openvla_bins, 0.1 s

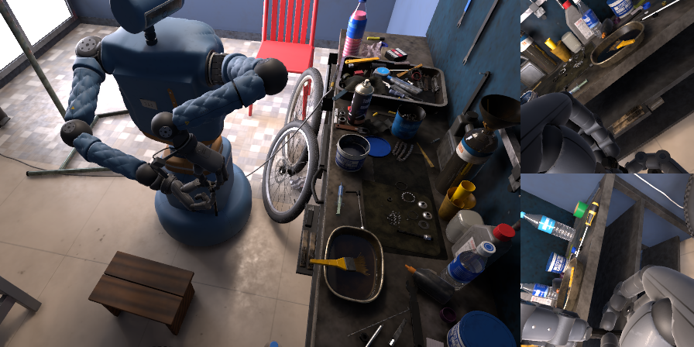R -136 60 987, 97 -20 12, 23 95 -23, 0, tips 16 36 107, 24 52 109, 6 45 63, -14 43 56. L -141 30 951, -1 65 76, -99 -12 10, 12, tips 17 -31 123, 25 -59 125, 6 -59 125, -13 -40 65. Camera 876, 0 -65 -76

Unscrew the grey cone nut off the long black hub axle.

128 128 128 128 128 128 0 128 128 128 128 128 128 128 128 128 128 128 128 128 128 127 128 122 121 0 128 127 128 128 129 128 128 129 128 128 128 127
